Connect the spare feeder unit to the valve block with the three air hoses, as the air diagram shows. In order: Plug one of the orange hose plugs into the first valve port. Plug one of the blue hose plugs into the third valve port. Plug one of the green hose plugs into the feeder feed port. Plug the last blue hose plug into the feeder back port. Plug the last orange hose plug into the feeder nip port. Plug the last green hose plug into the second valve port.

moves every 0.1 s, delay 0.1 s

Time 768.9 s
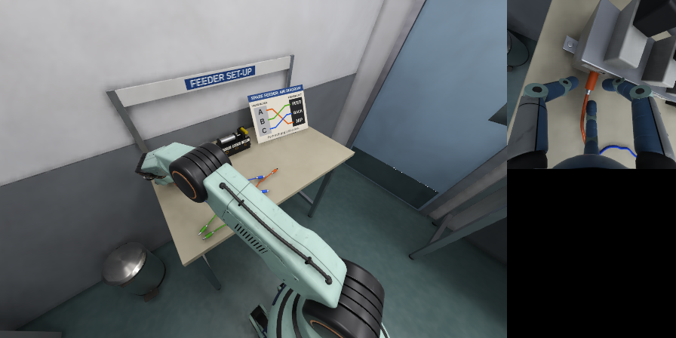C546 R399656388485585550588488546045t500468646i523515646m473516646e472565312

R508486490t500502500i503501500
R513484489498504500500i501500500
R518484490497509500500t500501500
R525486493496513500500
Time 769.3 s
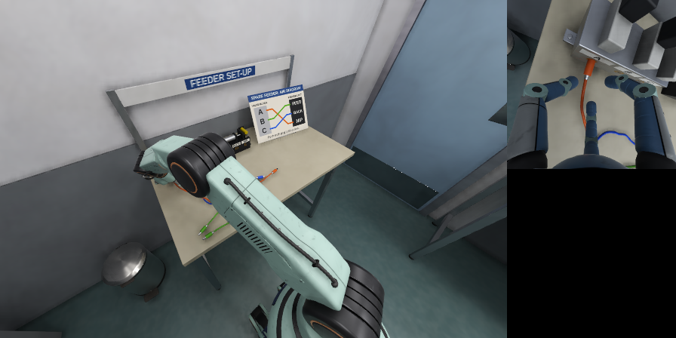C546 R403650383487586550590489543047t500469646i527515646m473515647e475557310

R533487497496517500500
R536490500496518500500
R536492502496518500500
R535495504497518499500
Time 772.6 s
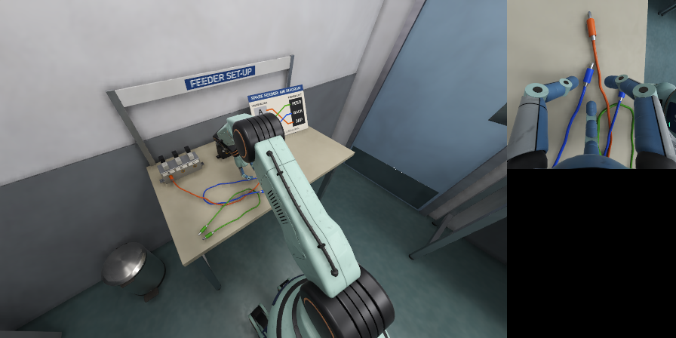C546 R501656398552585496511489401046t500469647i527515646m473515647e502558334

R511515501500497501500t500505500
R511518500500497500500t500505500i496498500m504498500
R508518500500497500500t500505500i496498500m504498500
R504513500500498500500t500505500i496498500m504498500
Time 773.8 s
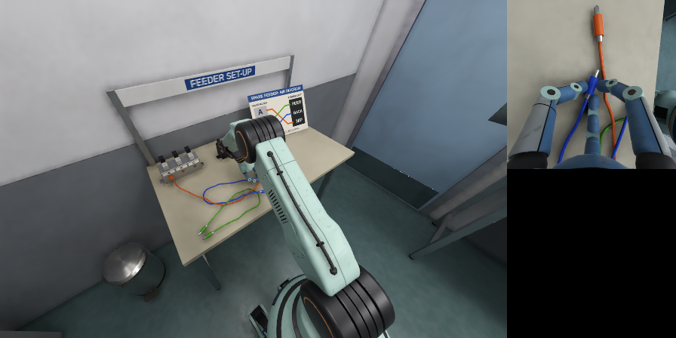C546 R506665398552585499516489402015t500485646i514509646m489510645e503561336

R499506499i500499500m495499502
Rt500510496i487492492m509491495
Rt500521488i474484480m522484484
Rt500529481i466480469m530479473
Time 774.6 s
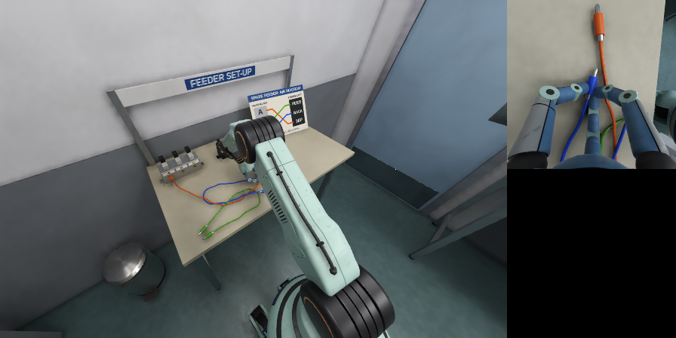C546 R505665398552585499516489402007t500487644i504509643m493509643e503561336

R500493499
R500488500499499500500t500525485i477480477m524481478
R498484499499495501500t500519490i483483484m518484485
R495482499500491502500i483484485m518485486
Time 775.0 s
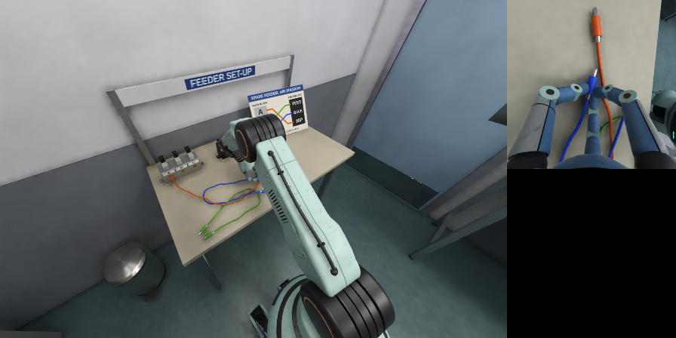C546 R506663398552585499517488402007t500486644i504509643m493509643e503559335

R489481498500487503500t500512493
R484481497499484503500t500515491i480487483m521489484
R479483497499482503500t500495505i504501505m497503505
R476487497499481503500t500496505
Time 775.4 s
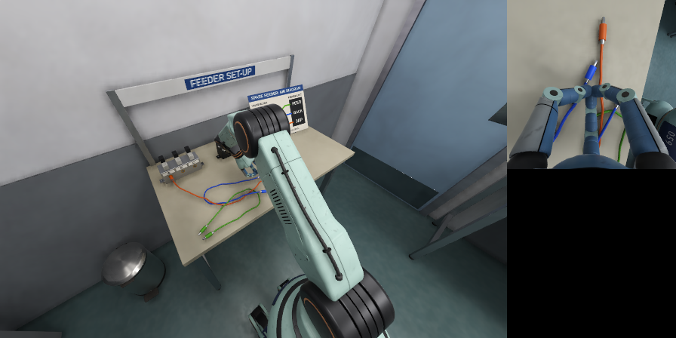C546 R501655397548587508535489407000t500493642i504503642m493503642e504550330

R475491497499482503500t500497504i502501504m498502504
R474493497499482503500t500503501i498498501m502499501
R478495497499485502500t500505500i496498500m504498500
R489498498499492501500t500505500m504498500
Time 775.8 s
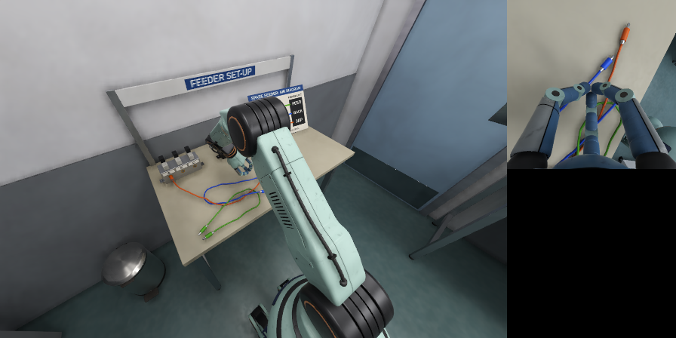C546 R490650397541589519560490421003t500490647i507504647m491505646e502544324

Rt500505500m505498500
Rt500505497i494496496m505497497
R501500500500501500500t500504497
R505499501500504500500t500496498i501500498m498501498
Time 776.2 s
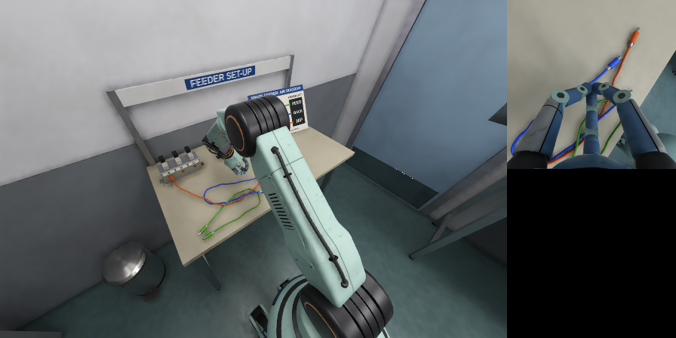C546 R487649396538590522566490425000t500493648i506504648m493504648e501544323

R511498502501508500500t500484500i513507500m487507500
R516499503501512500500t500483499i520511500m481511500
R519500503501515499500t500481500i519511500
R520503504501516499500m489507500
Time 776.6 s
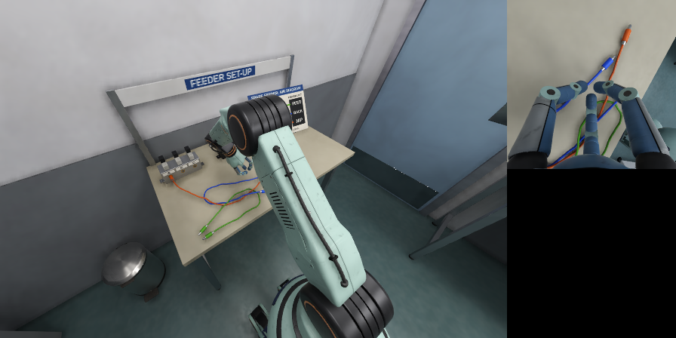C546 R491649397540590518557491418020t500481647i514508647m484509647e502544324

R520506504501516499500
R518510503500515499500
R516512503500514498500
R511514502500512498500
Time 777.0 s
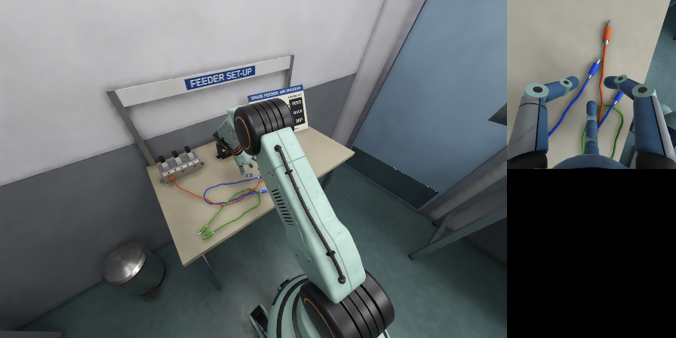C546 R500651398545589508536491407045t500470646i526515646m474515647e505548328

R505513501500509499500
R502507500500505499500
hold
R500500500
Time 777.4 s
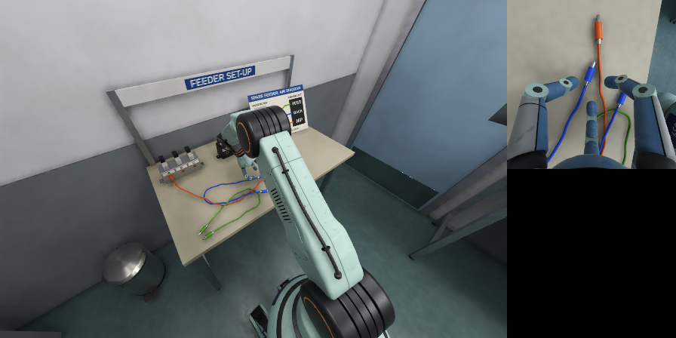C546 R503656398547588502522490403046t500469646i527515646m473516647e505553332

hold
hold
R506508501t500505500i496498500m504497500
R512515503500499500500
R512519503i496498500m504497500
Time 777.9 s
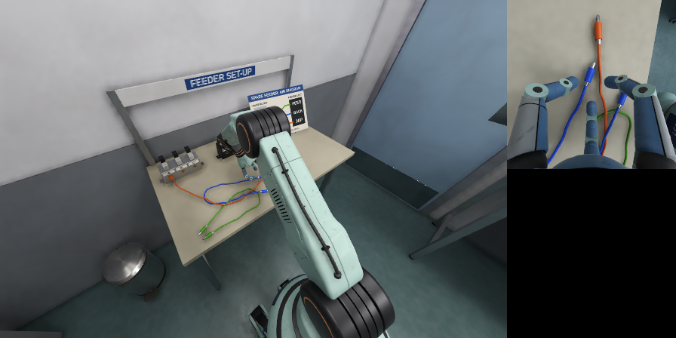C546 R504657399548588502522490403044t500470646i526515646m474515647e505554333

R508518502500499500500t500505500i496498500m505498500
R504513501t500504500i496498500m505498500
R501508500t500504500i496498500m503498500
R500507500t500505500i496497500m501497501
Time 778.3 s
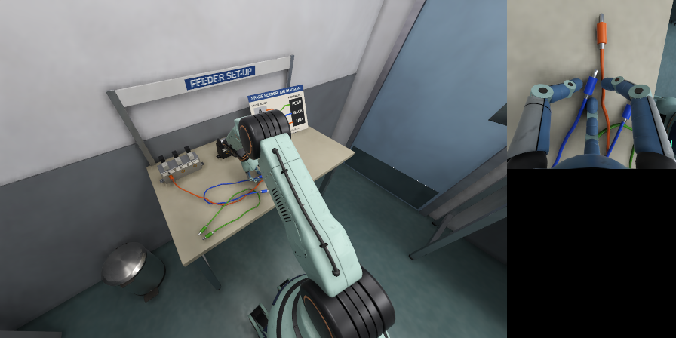C546 R508664400548588502523490403030t500477646i521513647m483512645e506557335

R500505500i496497500m499498502
R500505499t500504500i496497500m499497502
R500505499t500504501i496498500m499497502
R499506499i496498500m500497502
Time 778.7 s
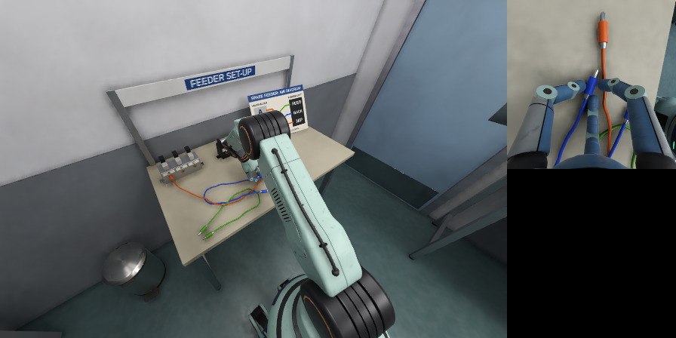C546 R508665400547588503523490403020t500482646i517510647m488510645e506557335

Rt500498501i496498500m495500502
R500507498i496498500
Ri496497500
R500507499t500504499i494496497m502496499
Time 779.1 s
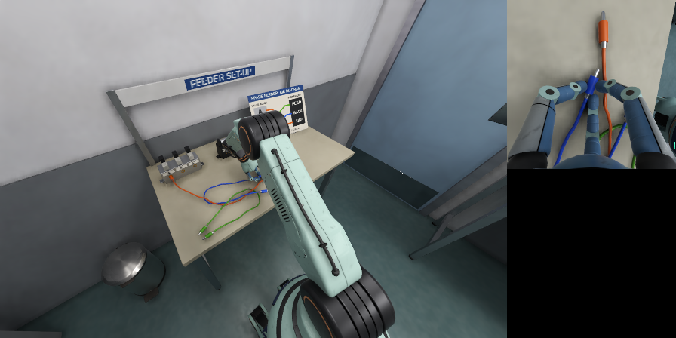C546 R507665400548588503523491403015t500483646i513508647m489509645e505557335

Rt500516492i481488486m516488489
Rt500527484i469482473m528481477
Rt500529481i468480469m531479472
Ri473479473m528480474
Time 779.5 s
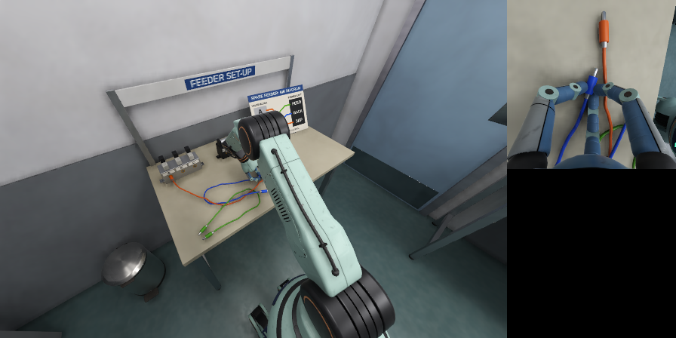C546 R507665400548588503523491403008t500485645i505508644m493508644e505558335

R500503498t500527483i474479473
R500501498
R500498499
R500495499
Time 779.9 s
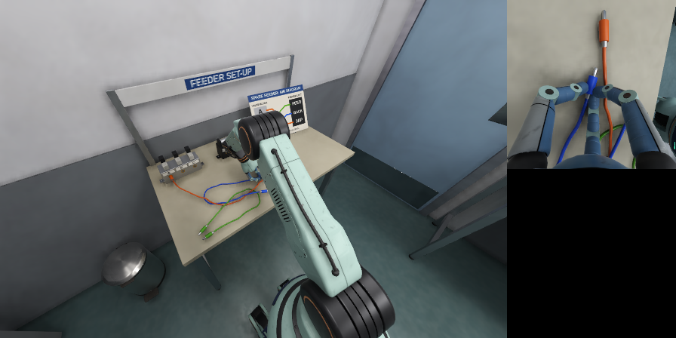C546 R507665399548588503523490403007t500486644i504508643m493508643e505557335

R500491500t500523487i478481479m523482480
R500489500t500519490i483484484m519485485
R500492500
R500497500
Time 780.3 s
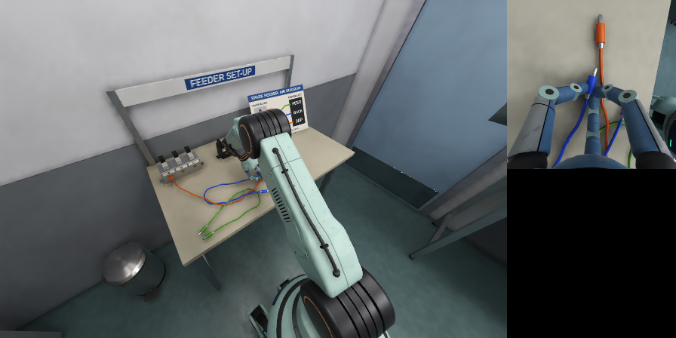C546 R507662399548588502523490403007t500485645i504508643m493508643e506555334

hold
hold
R496496499499496500500
R490492498500491500500
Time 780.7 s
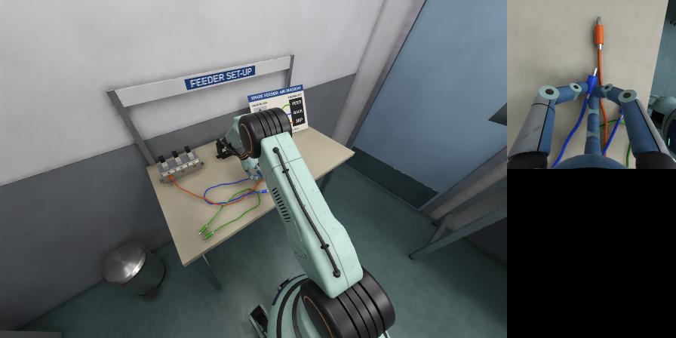C546 R507661399548588502524490403007t500485645i504508643m493508643e506555334

R482491497500486500500
R476492497500483500500
R474494497500483500500
R473495497500483501500
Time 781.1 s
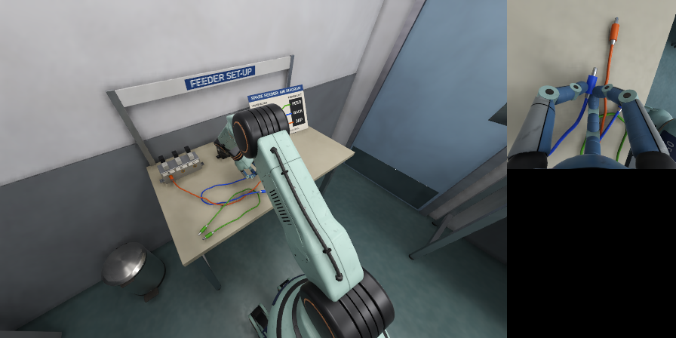C546 R499657398546588513544490411007t500485645i504508643m493508643e503551330

R473497497500482501500
R473497497500482500500
R473498497500482500500
R473499497500482500500
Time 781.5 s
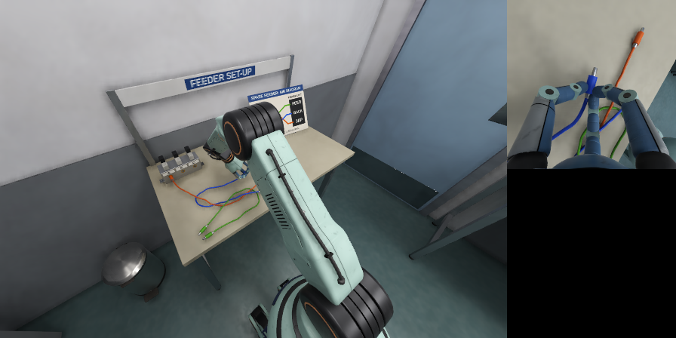C546 R486656397541588525567490426007t500485645i504508643m493508643e499548325

R473499497500482500500
R473499498500482501500
R473499498500482501500
R472499498500482500500
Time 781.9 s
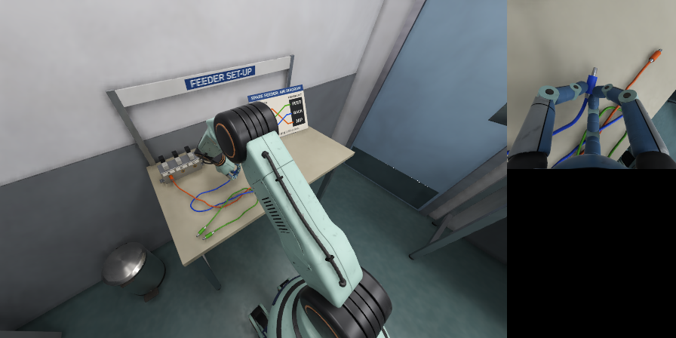C546 R474655397532588535584490447007t500485645i504508643m493508643e496546322

R472499498500482500500
R473500499500482501500
R474500499500483501500
R473500499500482500500
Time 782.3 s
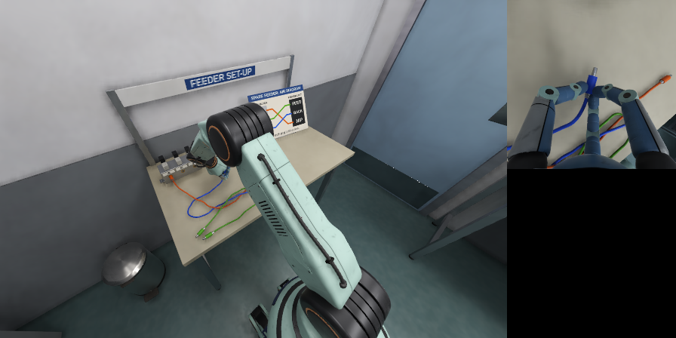C546 R462655396522588542595490472007t500485645i504508643m493508643e493546319

R473501499500482500500
R473501500500482500500
R473501501500482501500
R474501501500482501500
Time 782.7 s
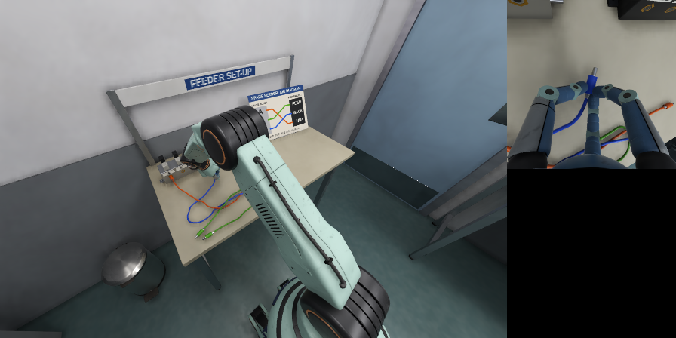C546 R450655396510588547599490499007t500485645i504508643m493508643e490547317

R474502501500482500500
R473502503499482500500
R474502505499483501500
R475502506500483501500
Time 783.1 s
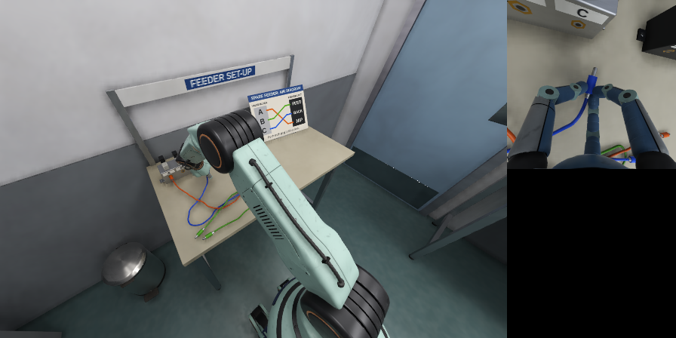C546 R437656398497588547596490526007t500485645i504508643m493508643e488549318

R481503507500485500500t500523487i479483481m522483482
R487503508500489500500t500522488i480483482m521484483
R494502505500494501500t500520489i482485484m519485485
R498501502
